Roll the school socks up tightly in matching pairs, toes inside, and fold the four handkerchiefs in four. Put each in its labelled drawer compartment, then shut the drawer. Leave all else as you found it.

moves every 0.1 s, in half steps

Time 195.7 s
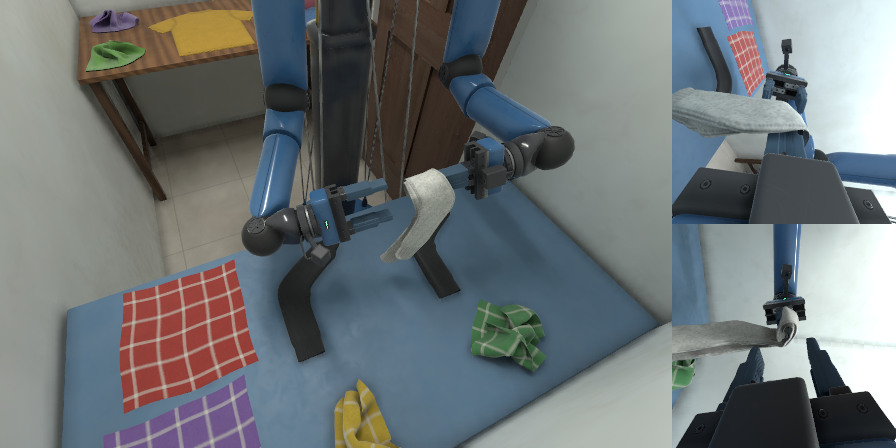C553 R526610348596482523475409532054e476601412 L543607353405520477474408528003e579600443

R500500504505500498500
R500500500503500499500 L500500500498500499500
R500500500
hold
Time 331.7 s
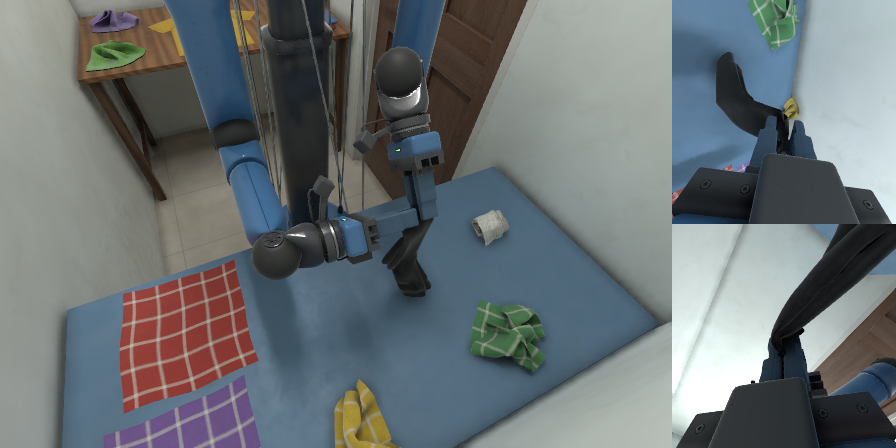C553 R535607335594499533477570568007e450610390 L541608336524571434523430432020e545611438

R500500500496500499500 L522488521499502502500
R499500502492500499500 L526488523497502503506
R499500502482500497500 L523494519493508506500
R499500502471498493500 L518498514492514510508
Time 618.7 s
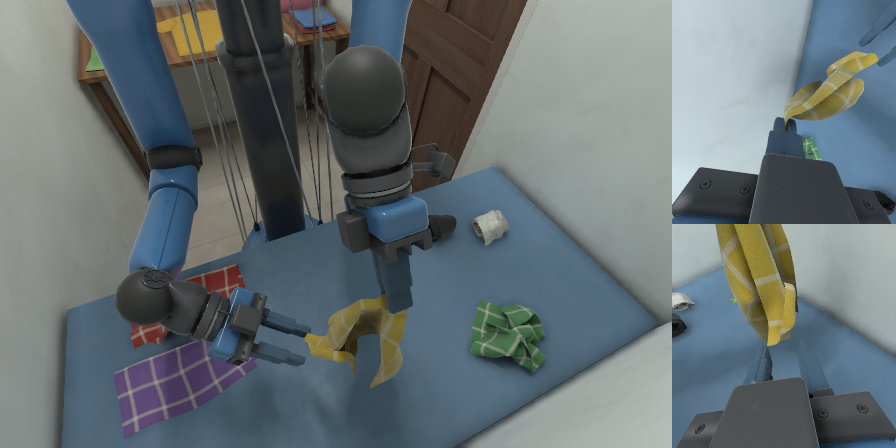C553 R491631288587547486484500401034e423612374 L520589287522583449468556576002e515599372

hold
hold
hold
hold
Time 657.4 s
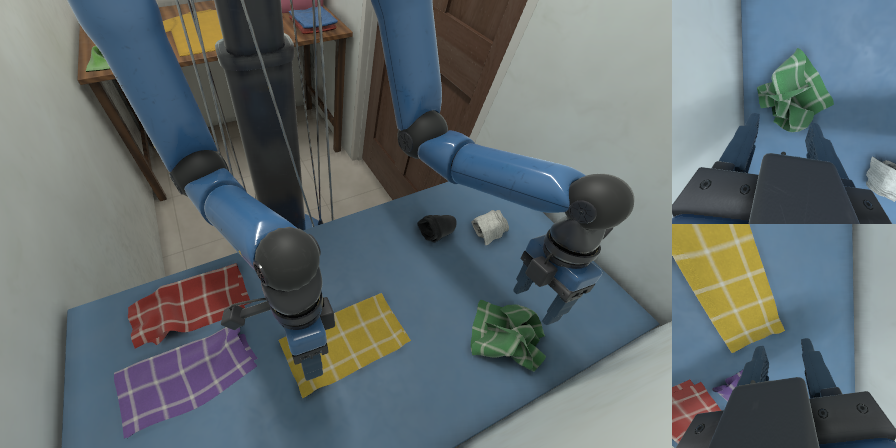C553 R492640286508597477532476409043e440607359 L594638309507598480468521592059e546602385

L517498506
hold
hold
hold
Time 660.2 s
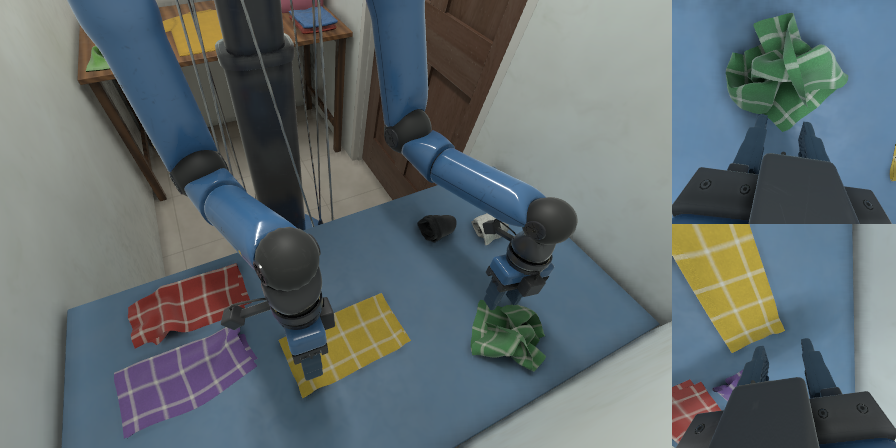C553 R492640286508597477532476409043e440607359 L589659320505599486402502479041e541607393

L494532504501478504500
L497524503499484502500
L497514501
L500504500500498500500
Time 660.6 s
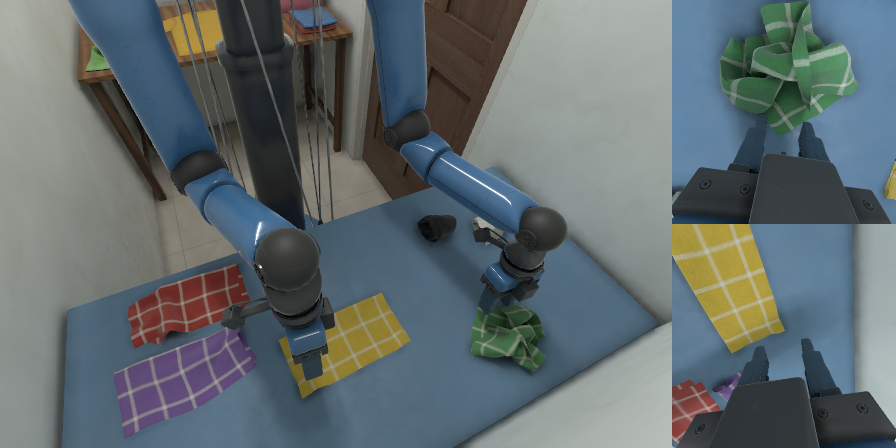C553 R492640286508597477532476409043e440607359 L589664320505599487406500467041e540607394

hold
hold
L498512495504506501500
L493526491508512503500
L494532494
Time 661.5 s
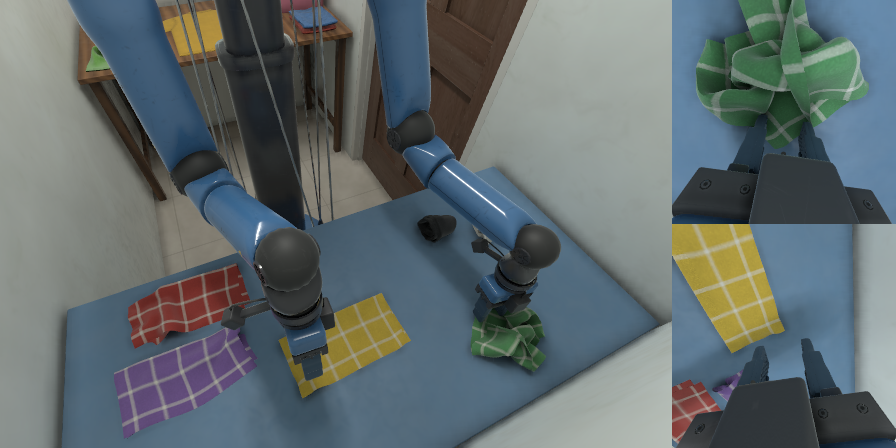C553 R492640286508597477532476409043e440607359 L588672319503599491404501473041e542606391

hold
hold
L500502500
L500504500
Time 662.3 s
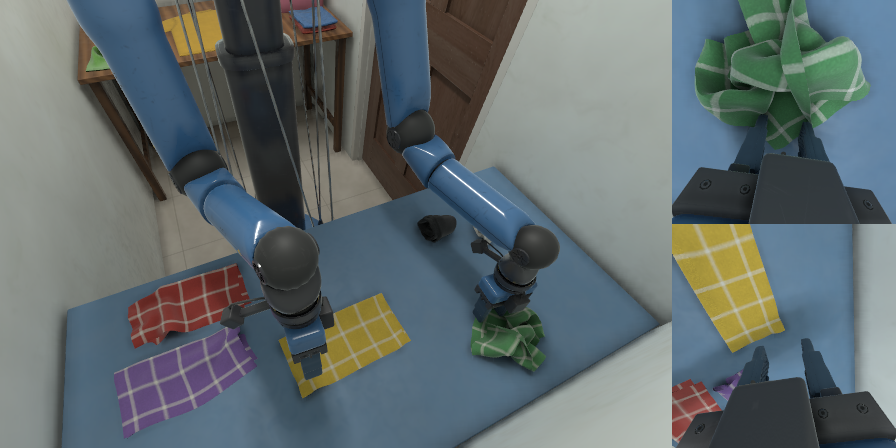C553 R492640286508597477532475409043e440607359 L588672319504599491404501473038e542606390

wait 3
L500506500
hold
L500506500499500502493
hold
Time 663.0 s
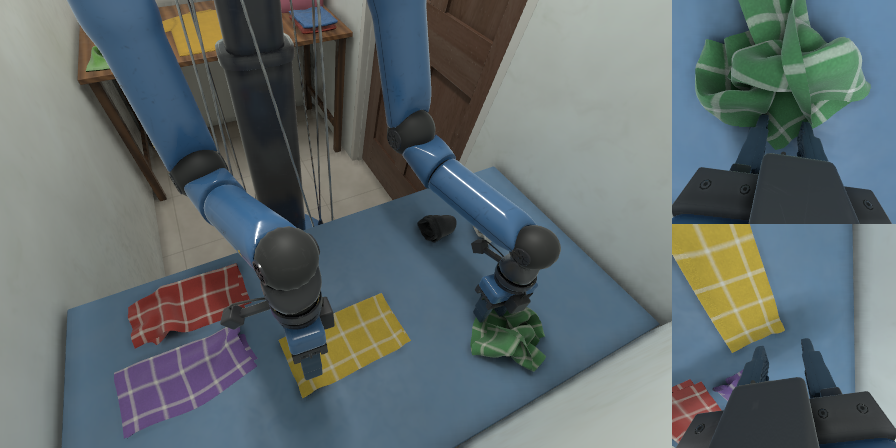C553 R492640286508597477532475409043e440607359 L588672319503600491404501472038e542606390

L498508499
L498508499500500500504
hold
L499506502
L499508502499500502492
hold
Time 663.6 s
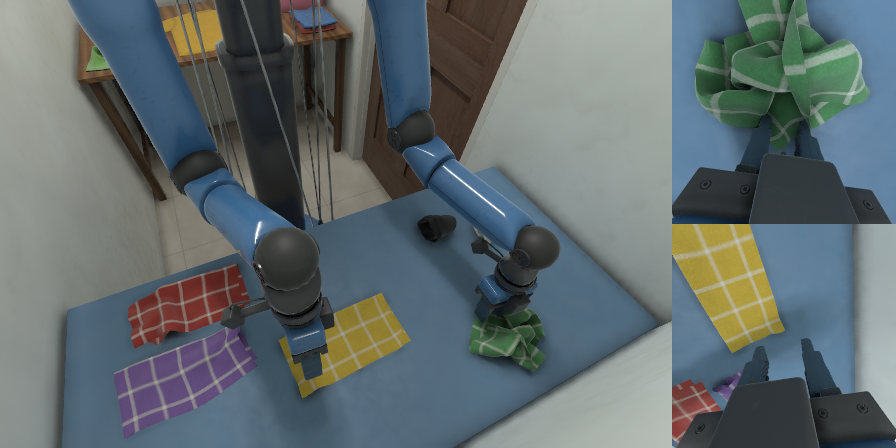C553 R492640286508597477532475409043e440607359 L588672319503600491404501472032e542606390

hold
hold
hold
L497508501499500502503
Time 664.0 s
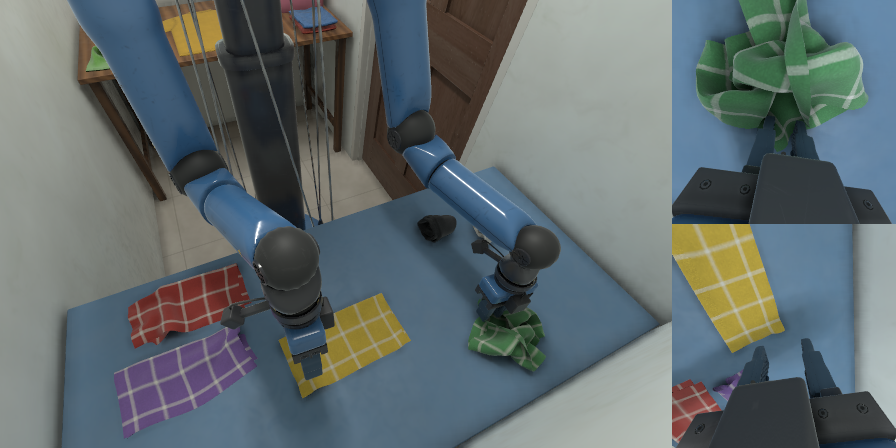C553 R492640286508597477532475409043e440607359 L588672319503599491404501472023e542606390

L497508501500500500494
hold
L499508502499500502490
hold
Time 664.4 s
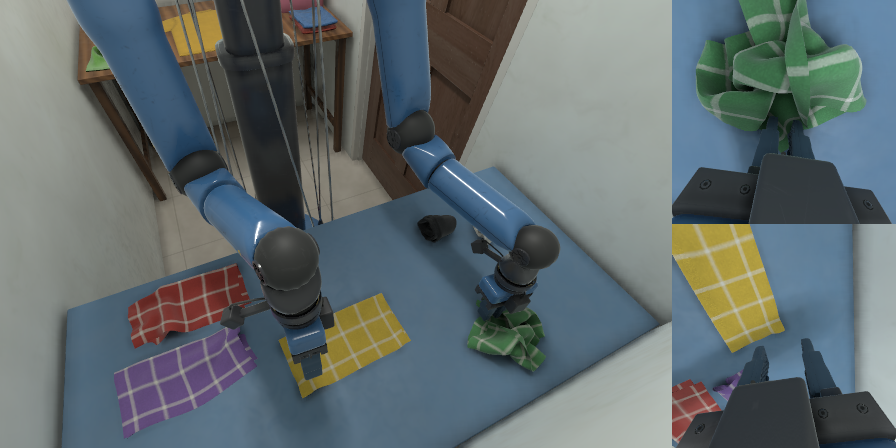C553 R492640286508597477532475409043e440607359 L588672319504599490404501472016e542606390

hold
L497508501500500500503
L497508501500500500492
L499508502499500502492
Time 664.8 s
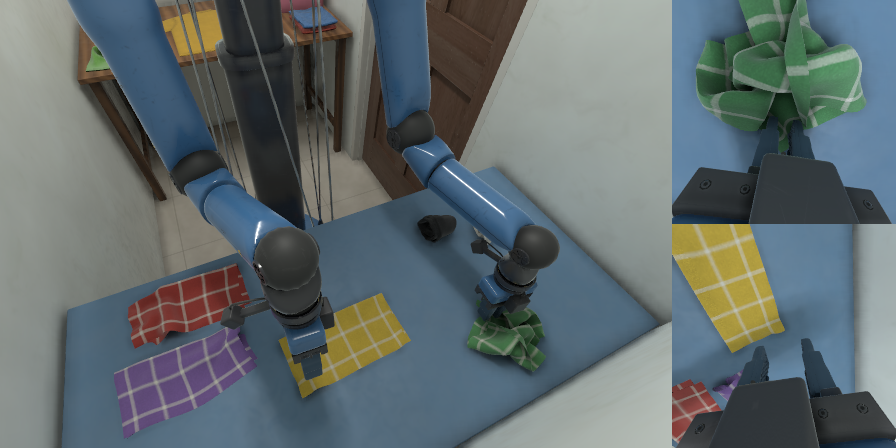C553 R492640286508597477532475409043e440607359 L588672319504599490404501472018e542606391

L499508502499500502492
L499510502500500500492
hold
L497508501
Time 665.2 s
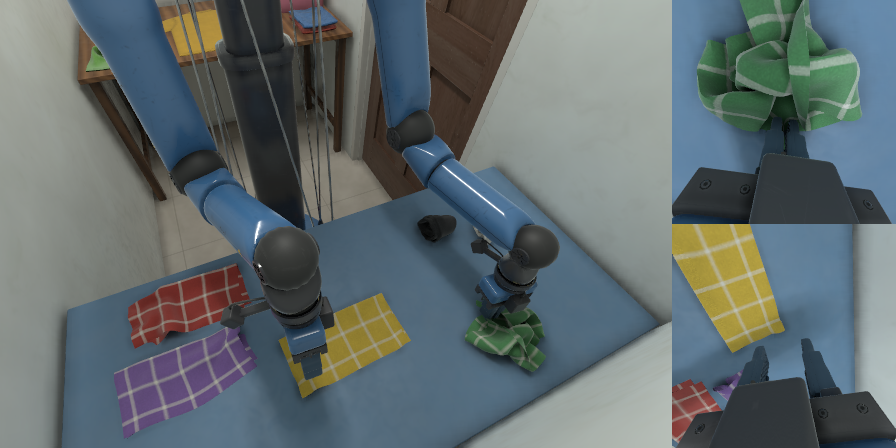C553 R492640286508597477532475409043e440607359 L588672319504599490404501472007e542606391

hold
hold
L497510501499500502495
hold
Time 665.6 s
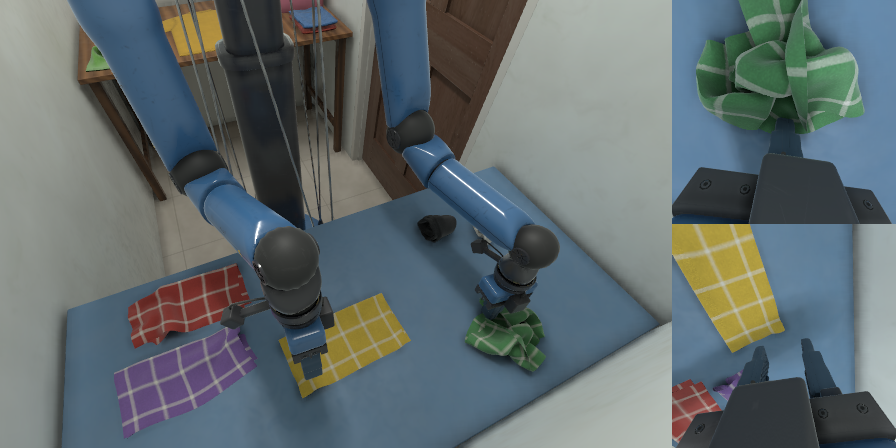C553 R492640286508597477532475409043e440607359 L588672319504599490404501472000e542606391

hold
L499508502
hold
hold
L500494500
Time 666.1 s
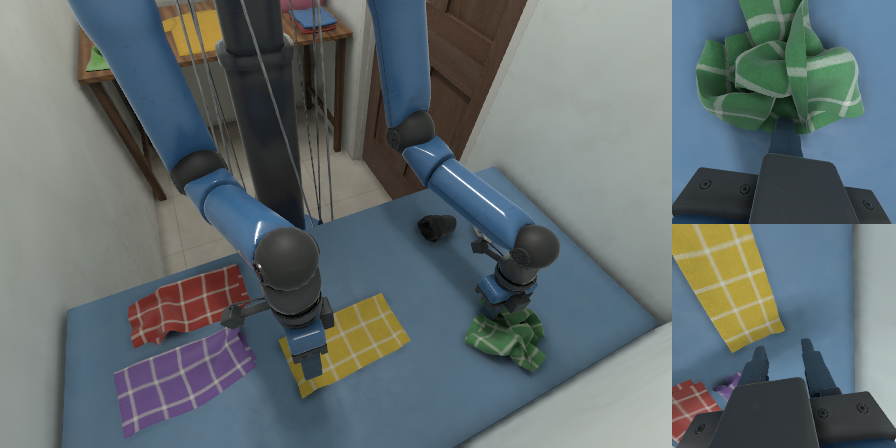C553 R492640286508597477532475409043e440607359 L588672319503599490404501472000e542606391

L500488500500500500510
L500480500500500500500
L497476501500500500523
L500474500
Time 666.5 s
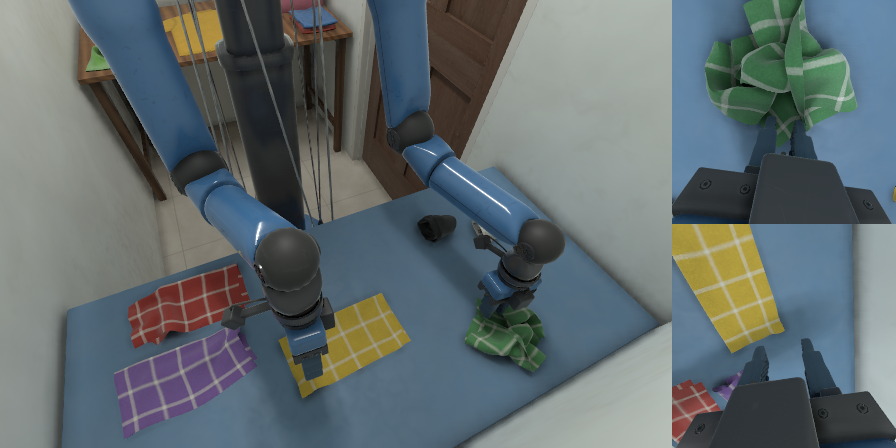C553 R492640286508597477532476409043e440607359 L588668319503599490404501472023e541606391

L501476498500500500516
L503478497
L504482495500500500512
L504488495
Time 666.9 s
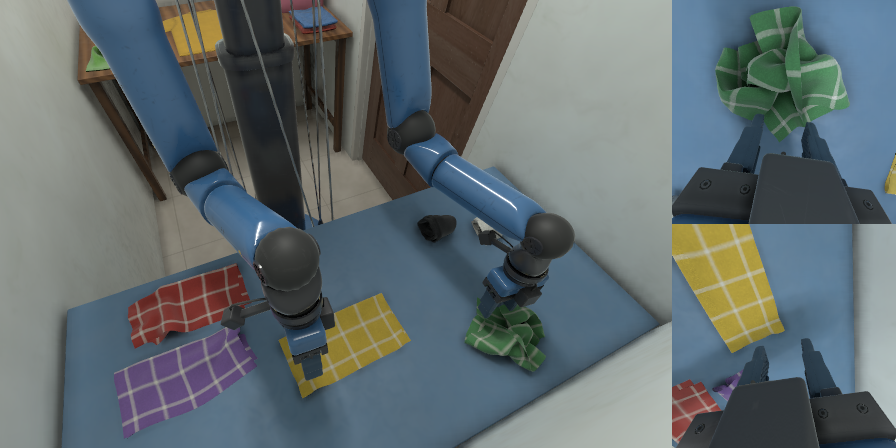C553 R492640286508597477532476409043e440607359 L588664318503599490404501472048e542606391

L502492494500500500506
L502494494
hold
hold
L502500501
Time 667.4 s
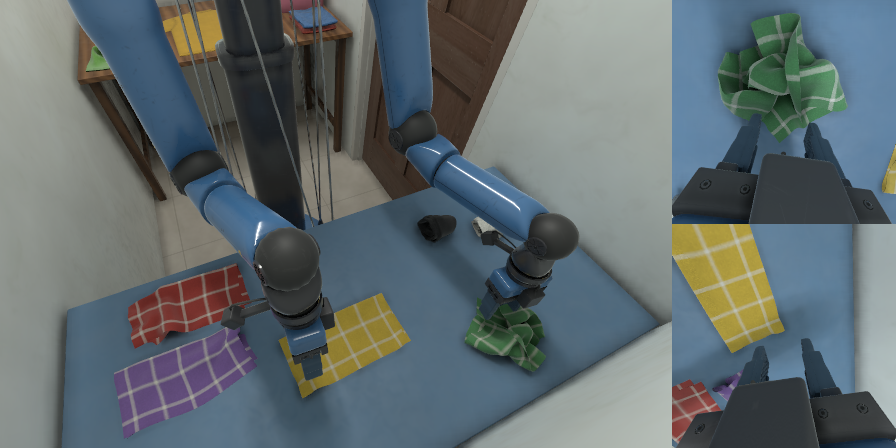C553 R492640286508597477532476409043e440607359 L589662317503599490404501472054e543605390

hold
hold
L495500496502496501497
L489500494501490503492
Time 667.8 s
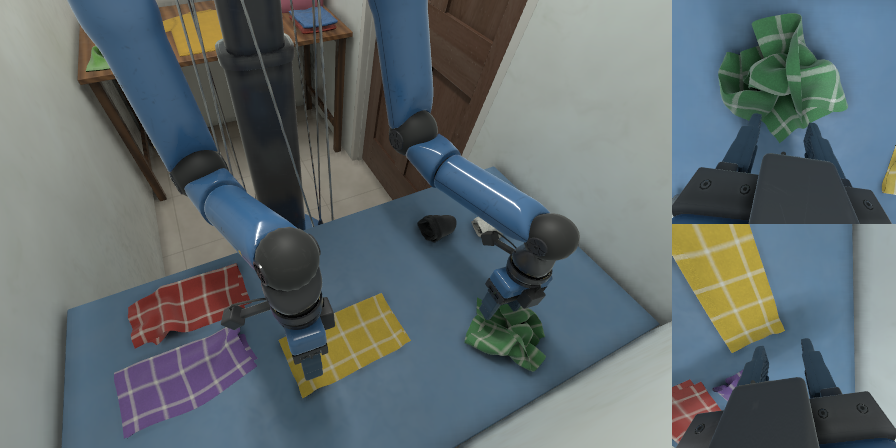C553 R492640286508597477532476409043e440607359 L589663317503600491404500471054e543605389

L486500493501486503500
L482502491501482503485
L482502491501478503500
L484504492501476503494
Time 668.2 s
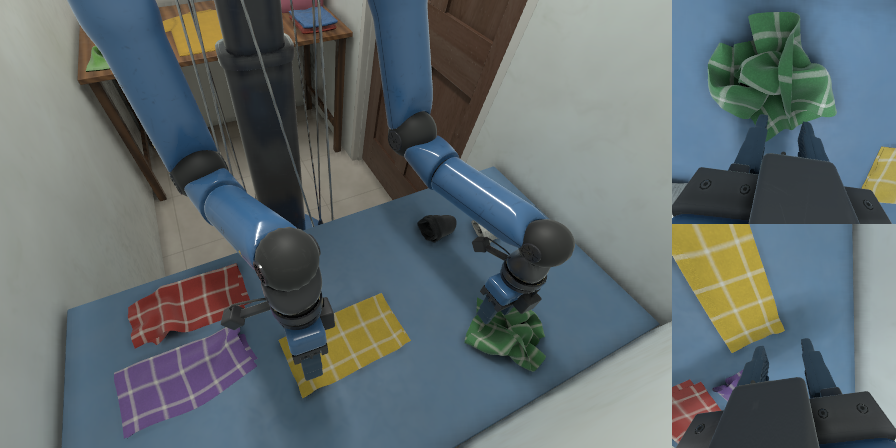C553 R492640286508597477532476409043e440607359 L586663315502600492408499460039e542605388

L487506493501476503500
L491510495501480503500
L497514497502488501500
L499520496
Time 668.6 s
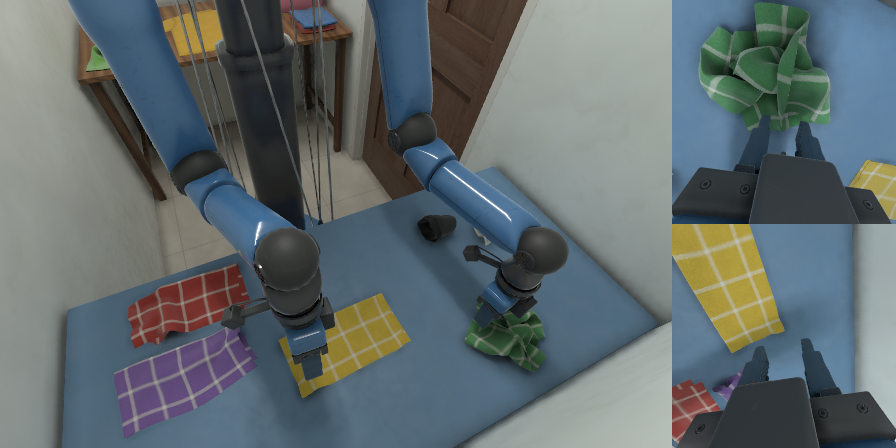C553 R492640286508597477532476409043e440607359 L583665314502600493416498446033e542604387

L499524497
L501526498
L501522498
L501514498
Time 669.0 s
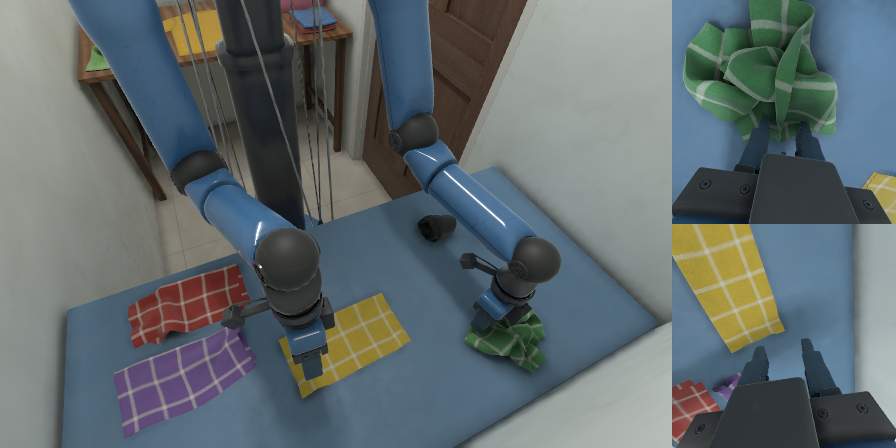C553 R492640286508597477532476409043e440607359 L583671313502600494416499445033e542604386

L500508500
L500502500500500500497
L499500502500500500508
hold
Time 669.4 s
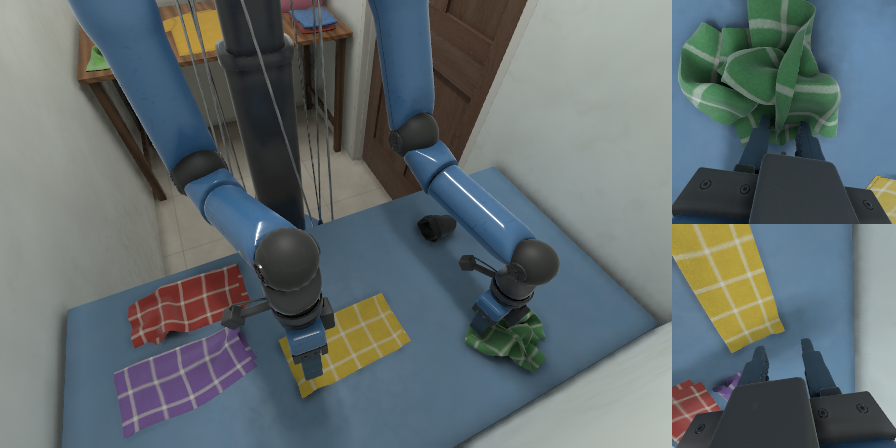C553 R492640286508597477532476409043e440607359 L583672313502600494416498445033e542604386

hold
L500498500500500500490
hold
hold
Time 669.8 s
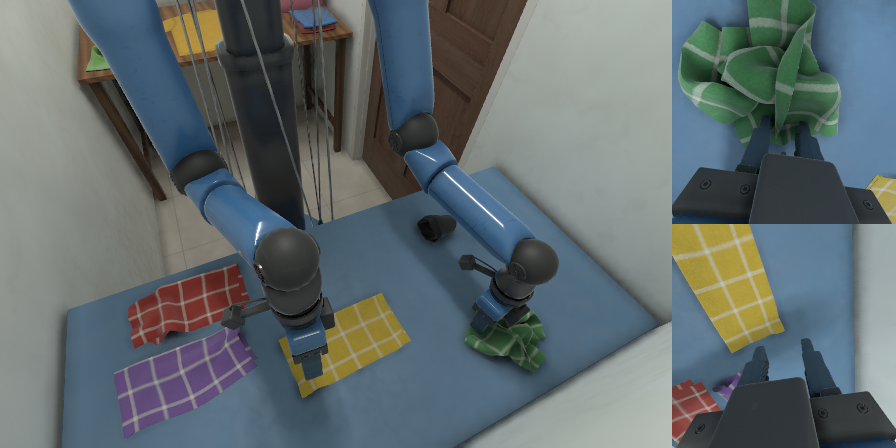C553 R492640286508597477532476409043e440607359 L583672313502600494416499445027e542604386

hold
L500500500500500500490
L500500500500500500490
L500500500500500500503
hold
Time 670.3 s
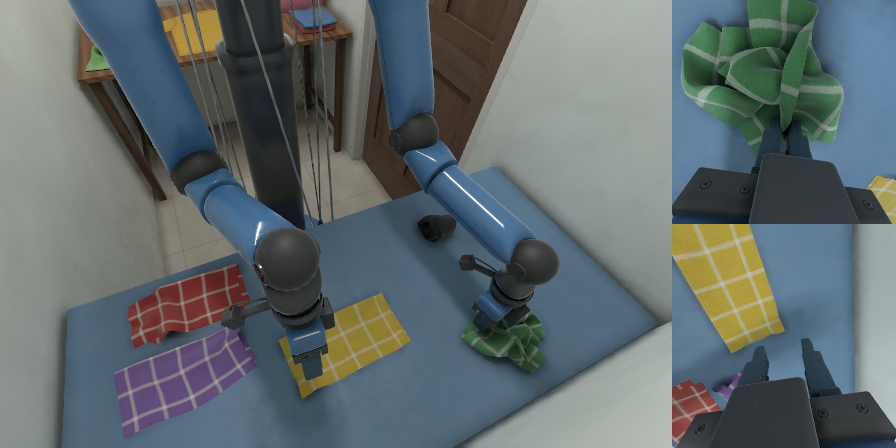C553 R492640286508597477532476409043e440607359 L583672313502600494416499445012e542604386

L500500500500500500494
L500498500500500500492
L500498500500500500492
hold
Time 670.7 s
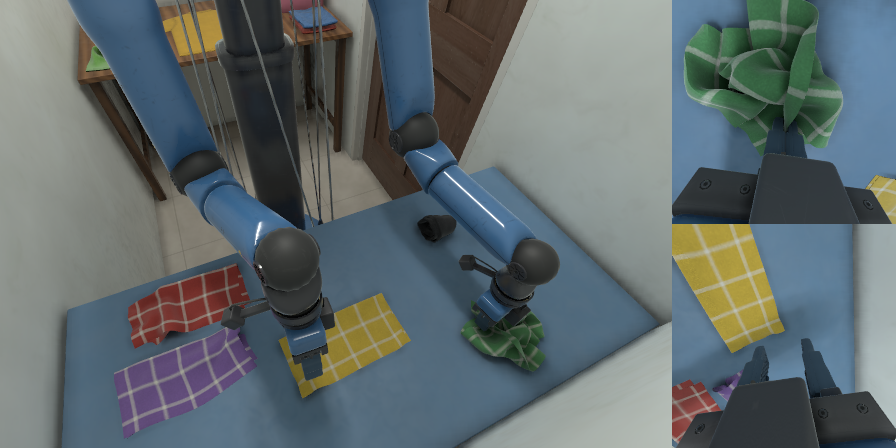C553 R492640286508597477532476409043e440607359 L583672313502600494416499445004e542604386

L500502500500500500495
L500500500
hold
hold
hold
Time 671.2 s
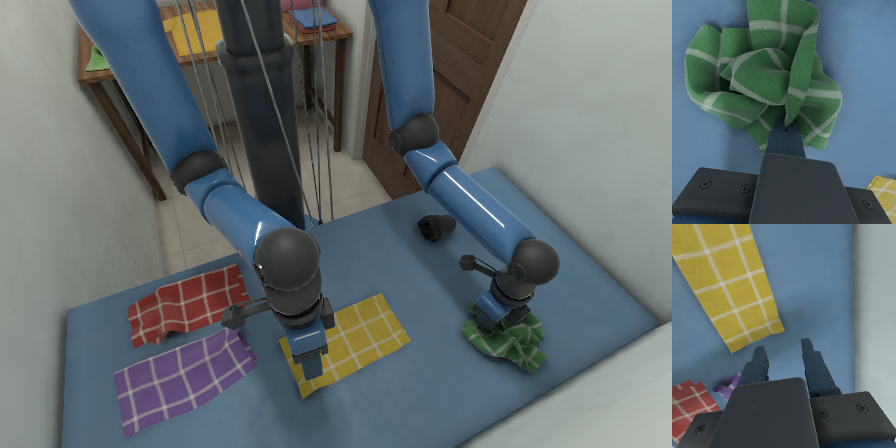C553 R492640286508597477532476409043e440607359 L583672313502600494416499445002e542604386

hold
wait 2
R502498501501502496500 L500488500498500499500
R501498503503504491500 L501474498496502499500
R501498503505504487500 L501458498494504498500
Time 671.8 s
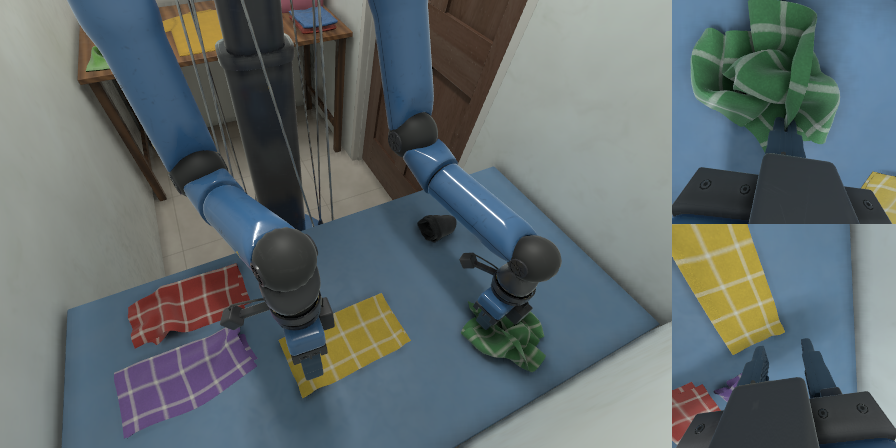C553 R493640286511597478530476408043e440607359 L583669313503600492416498446002e542604386

R503496503506504483500 L501446496493504495500
R506494506506506479500 L499438496491504495500
R506496506506506477497 L500432494491504495500
R506498506507506475500 L500430494489506494500
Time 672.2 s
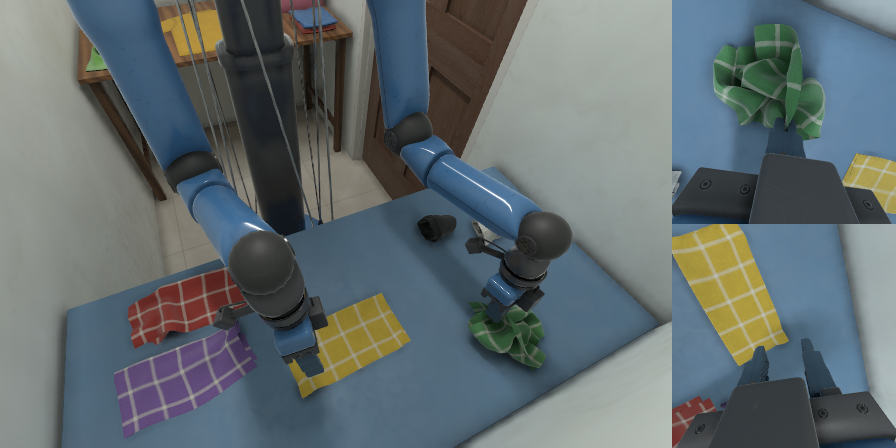C553 R494640287525595482523476406043e436608361 L584655312506599486414498449002e540606389

R508496507508506473500 L501430492489506494500
R510496508508506473500 L501432492489506494500
R512496508508508473500 L499430491489506496500
R516494510508508471500 L496430488489506496500
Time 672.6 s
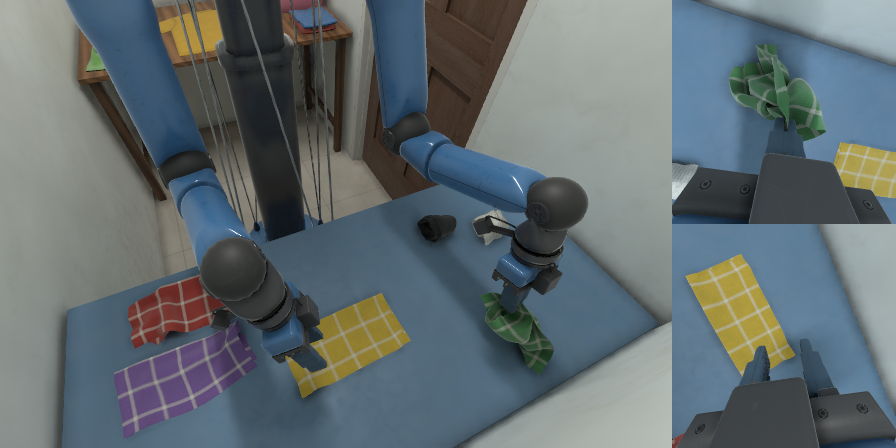C553 R496639289541590485514477404040e432610364 L584642310509597478412498452002e540606390

R519494513510508472500 L495430485487506493500
R521494514510508472497 L492432487487506493500
R521496514508508471500 L490432486487506493500
R522496514508508471500 L490434486487506493500
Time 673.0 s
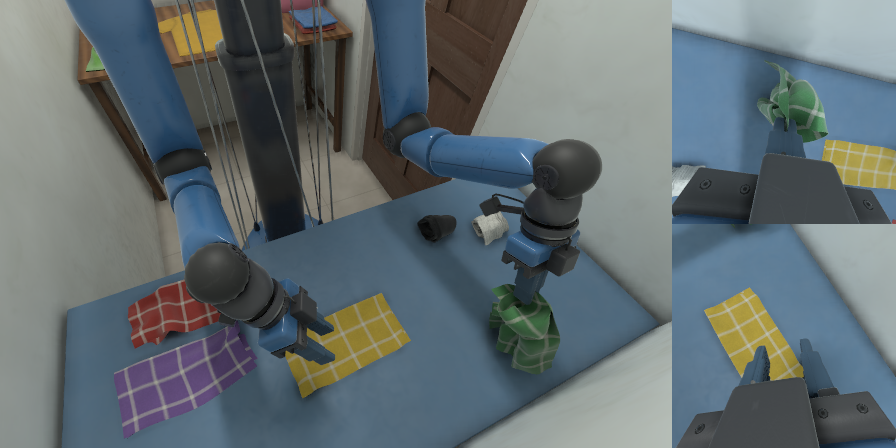C553 R501638292561578487502483402038e429611368 L582624307513593467410497457002e540606389

R523494513508508471500 L488434487487506493500
R521494512508508471500 L485436488489506494500
R521494512508506473500 L481438487489506494500
R521496512507506475500 L478440486489506494500
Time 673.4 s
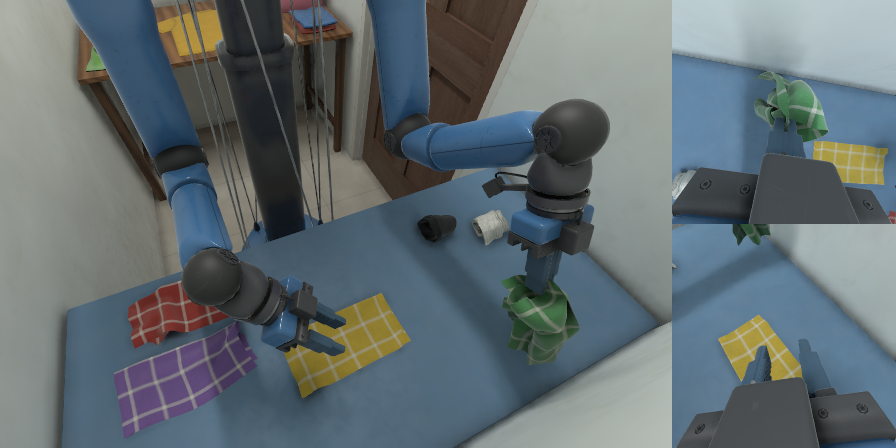C553 R506637294576564488493490401037e426612372 L578610304516589458408498461002e540605386

R519496511506506477500 L471442485491506495500
R519496513506506479500 L464442483491504495500
R519496511505506480497 L458444481491504497500
R519498511505504480500 L455450482492504497500
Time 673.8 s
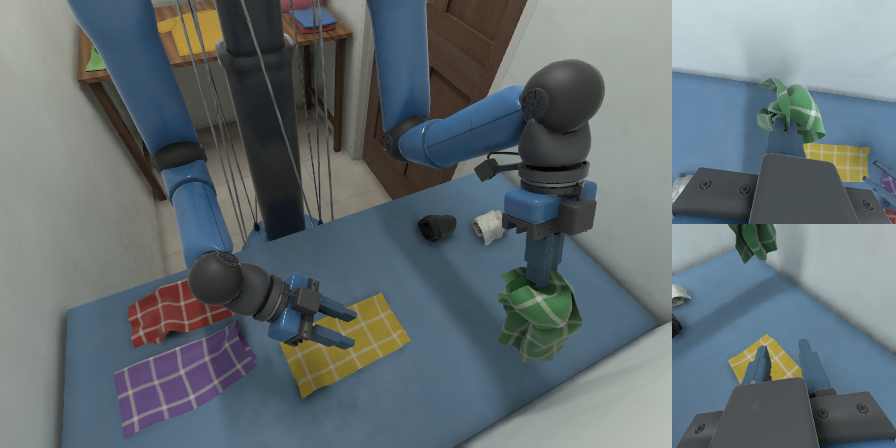C553 R510636297585551487487496401037e425612376 L571597300517585451406499465002e538603382

R516498510506504483500 L459458483493504495500
R513496507505504487500 L469468487495504496500
R509498503503502491500 L476478489496502499500
L487488495
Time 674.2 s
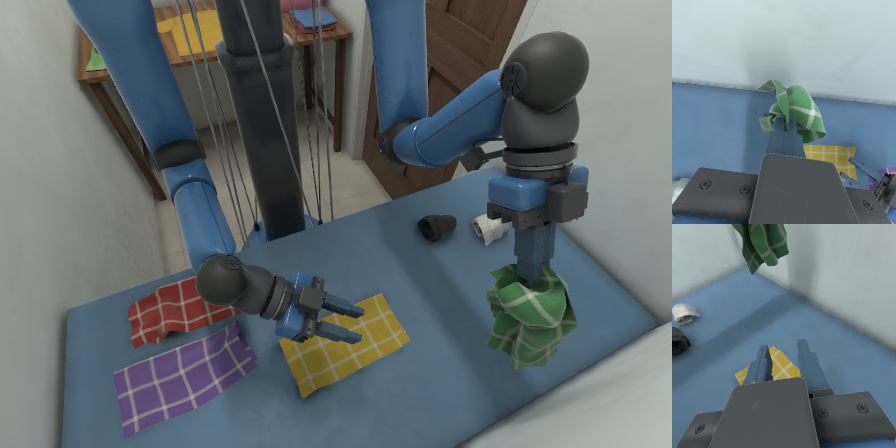C553 R513635298589543486484501401034e424612377 L563590297518583447406500467002e536602378

hold
L500498500500502500500
hold
hold
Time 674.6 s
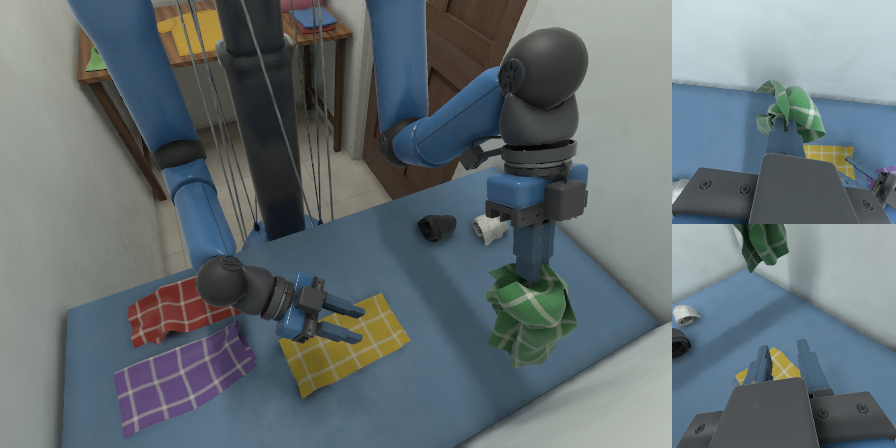C553 R513635298589542486484501401034e424612377 L563589297518583447405500467002e536601377

hold
hold
hold
hold
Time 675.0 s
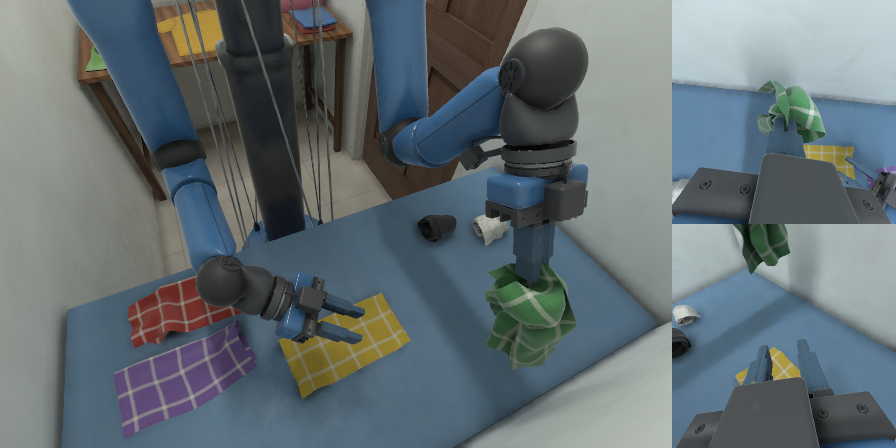C553 R513635298589542486484501401034e424612377 L563589297518583447405500467002e536601377

hold
L500500500
hold
hold
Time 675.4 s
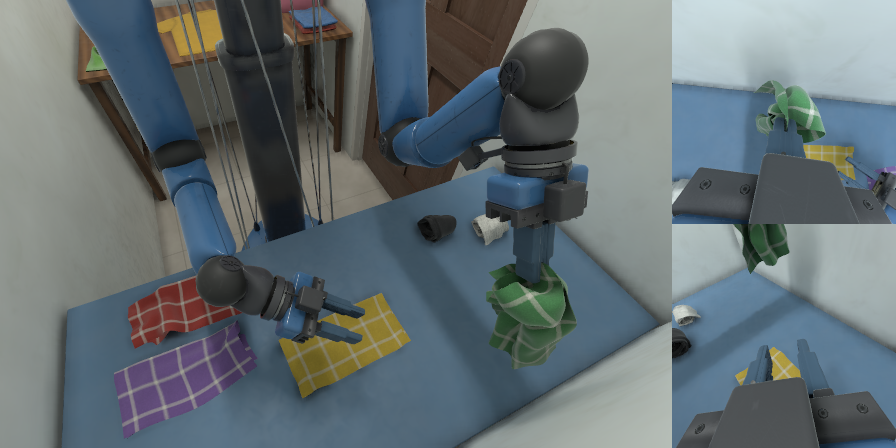C553 R513635298589542486484501401034e424612377 L563589297518583447405500467002e536601377

hold
hold
hold
hold
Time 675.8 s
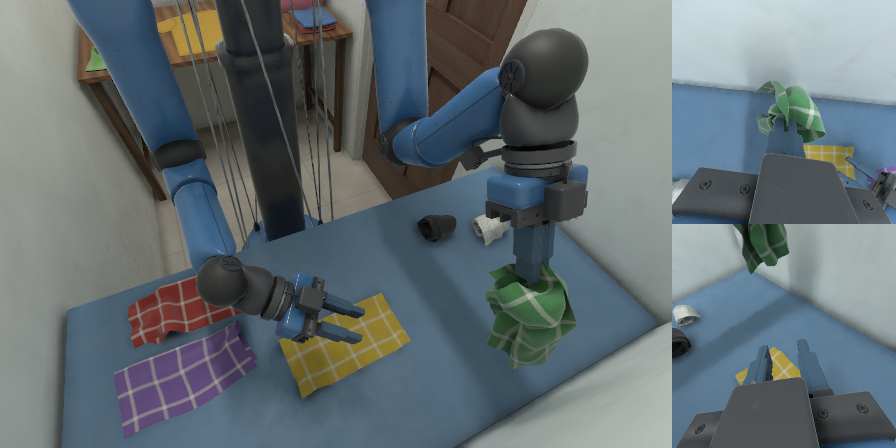C553 R513635298589542486484501401034e424612377 L563589297518583447405500467002e536601377

hold
hold
hold
hold
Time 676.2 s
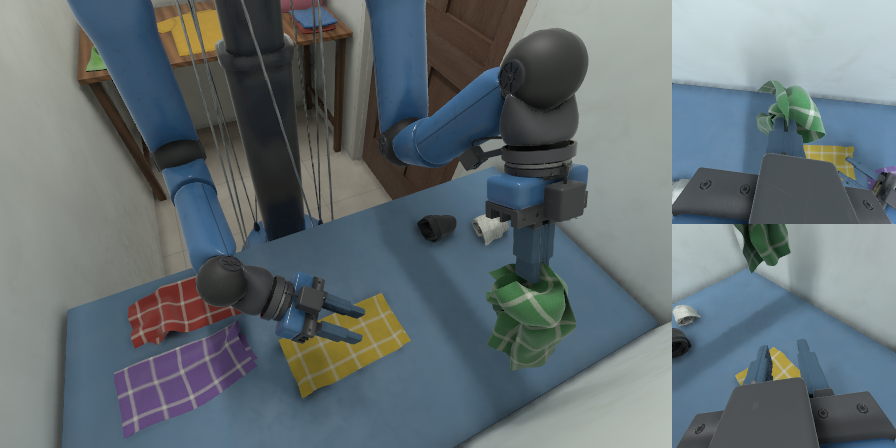C553 R513635298589542486484501401034e424612377 L563589297518583447405500467002e536601377

hold
hold
hold
hold
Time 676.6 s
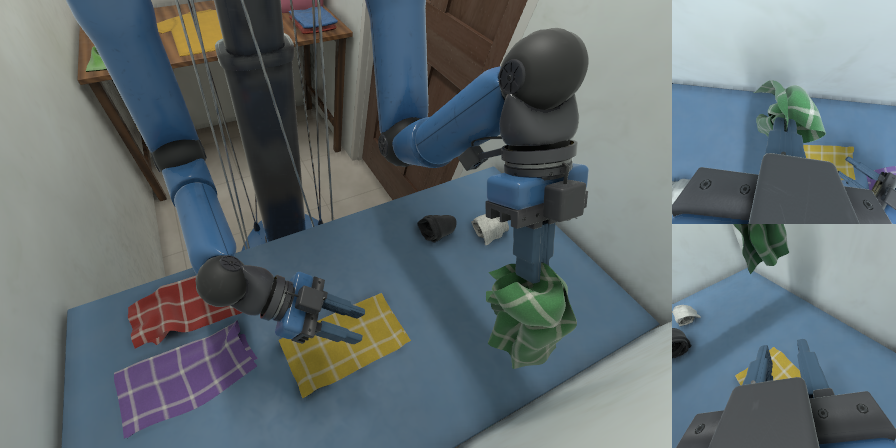C553 R513635298589542486484501401034e424612377 L563589297518583447405500467002e536601377

hold
hold
R501498503498502499500 L500500500499496502500
R502496505 L498500499498490506500
R502496507499504497500 L494498498495486509500
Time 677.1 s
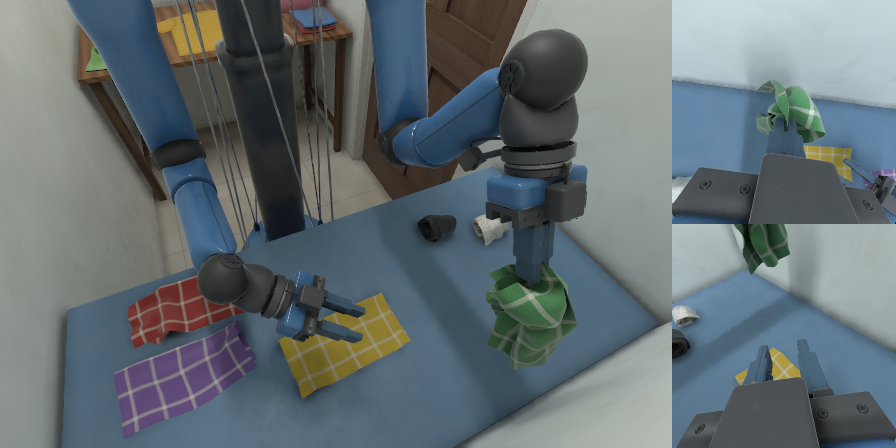C553 R513635298589542485484500401034e424612378 L563589297518583447406499465002e536601377

R501498509499506496500 L494498498494482511500
R503496510499506497500 L494500498496478511500
R505494510499508497500 L492500497495476513500
R503494510499508496500 L492500497493476514500
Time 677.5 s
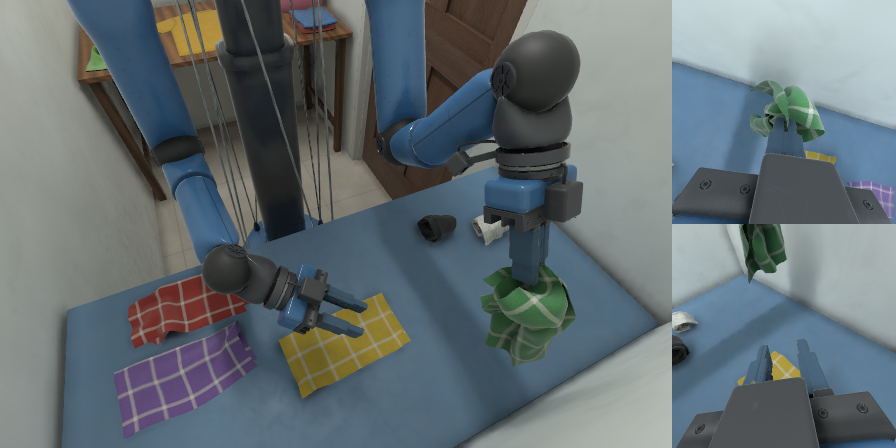C553 R514634300590540481479500402034e422613382 L561589297519583447413490452002e535601377

R503496510499506496500 L492500497493476514500
R506494508499506497500 L493498495493474514500
R506494508499508497500 L491498495493474514500
R505494510499508497500 L491500497493476513500
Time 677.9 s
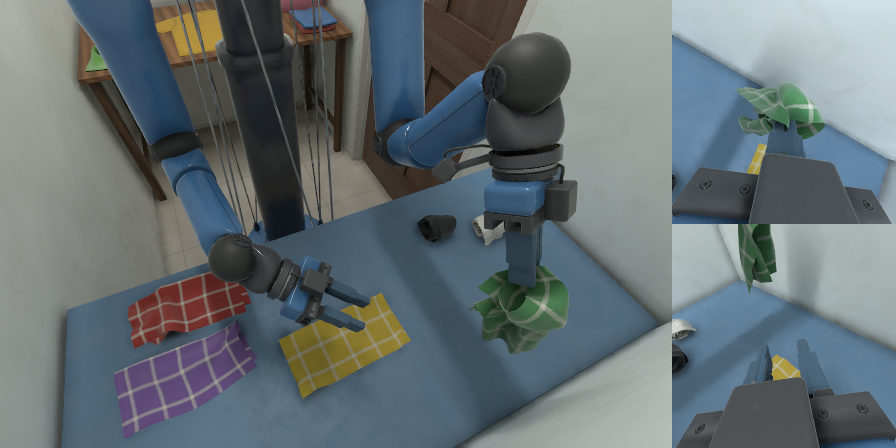C553 R515633302589537475473500404034e420613385 L559589296521582447428476435002e534602377

R505494510499508497500 L492500497495476513500
R505494510499508496500 L492498497495476515500
R506494508498506495500 L491498497493476514500
R507494509497506497500 L491500497493476513500
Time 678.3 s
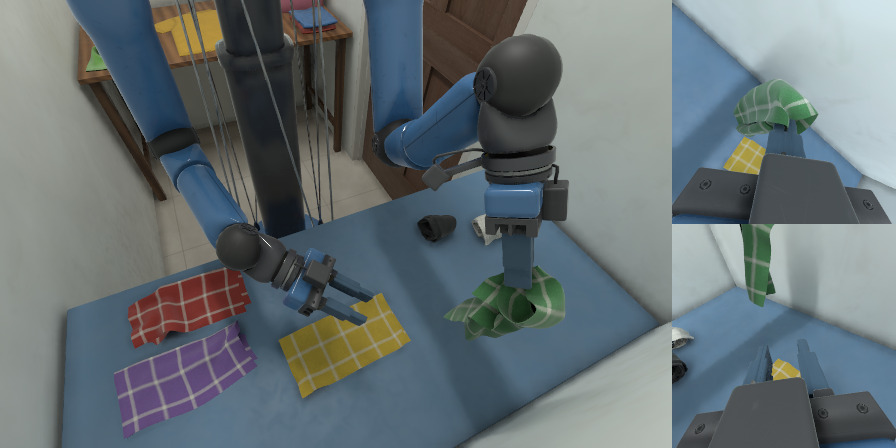C553 R516632304589535470468500405034e418612388 L558589295522582447442467425002e533602377

R507494509499508497500 L493500495495474513500
R506494508499508497500 L493500495495474515500
R506494508499506497500 L491498497493476514500
R507494509499506496500 L491500497493476514500
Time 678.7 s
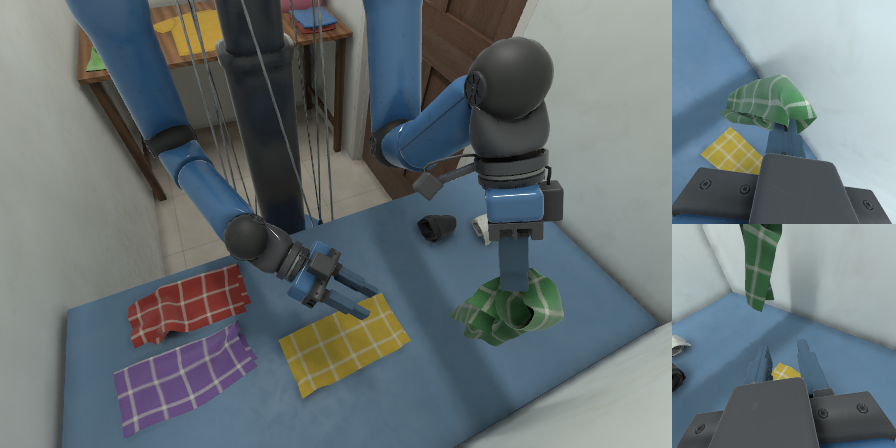C553 R518631306588533465463499407034e416612389 L556589294523582448462458418002e532601376

R509492510499508496500 L491500497493476514500
R507492509499508497500 L492500497495476513500
R507492509499508497500 L491498497495474513500
R507494509499508497500 L489498494493474514500
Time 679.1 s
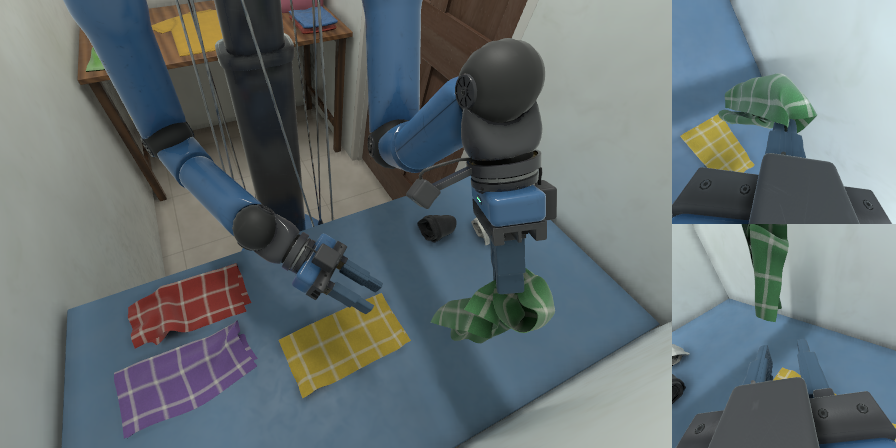C553 R520629308586530459458499409034e414612391 L554589293524582449482452414002e530601375

R508494507499506497500 L491500495493476514500
R510492508499506496500 L492500497495476513500
R509492510498508495500 L491500497495476513500
R507494509499506497500 L491500497493478513500
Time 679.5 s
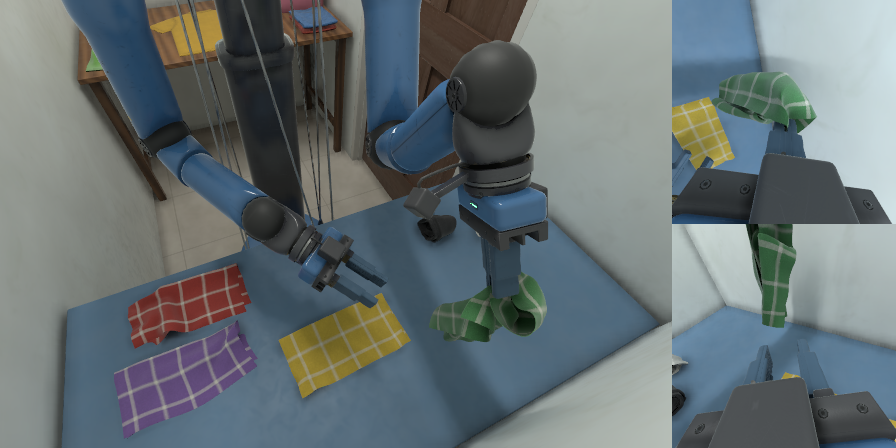C553 R522628310584527454452500412034e413612391 L552589292525583450507447416002e529600374

R508494507499504497500 L492498497494480511500
R507494505499504497500 L494498498495484509500
R505496504498504499500 L494498498497488508500
R501496503
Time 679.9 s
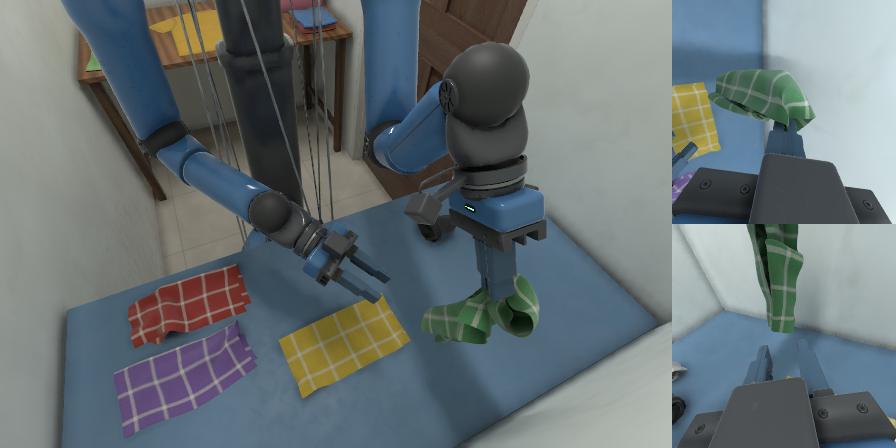C553 R523627311583526451449499414034e412612391 L550589291526583450522445420002e529600374

hold
L500500500
hold
hold
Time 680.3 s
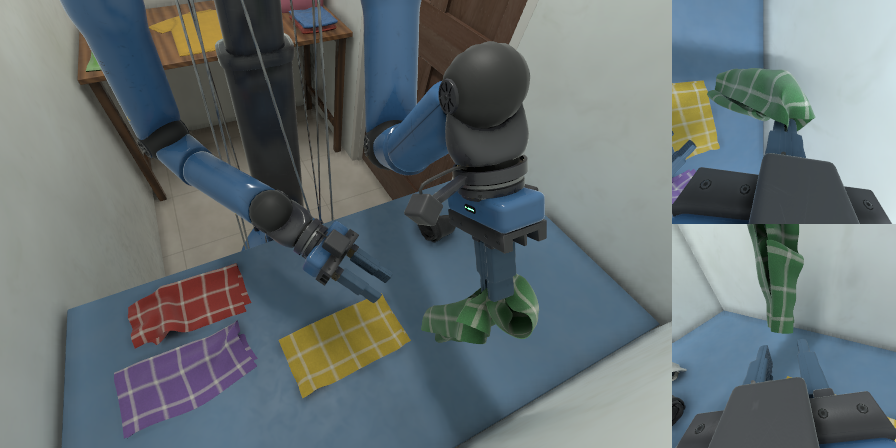C553 R523626311583526450449499414034e412612391 L550589291525583450522445420002e529600373

hold
hold
R500500500 L500500500501504496500
R500500500501498498500 L502500501502510494500
R499502497501496498500 L501500503503516491500
